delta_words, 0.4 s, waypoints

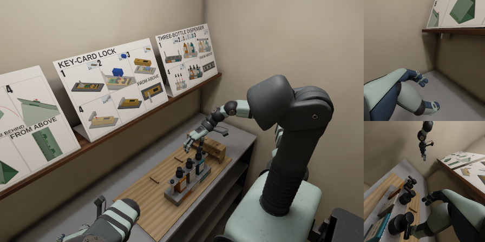R 48 675 756, -24 96 -14, -84 -27 -47, 61, tips 11 4 105, 20 77 105, 5 77 105, -8 34 55. L -335 639 341, -46 64 61, 79 -1 61, 47, tips 12 -9 104, 20 -69 105, 6 -69 105, -8 -34 55. Base. Camera 866, -1 56 83, 100 1 0

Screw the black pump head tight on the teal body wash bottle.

R right 18 near 22 ccw 5 open 5t501496500i500500500m500500500r500500500 L right 0 open 1t500500500i500500500r500500499 B500500500
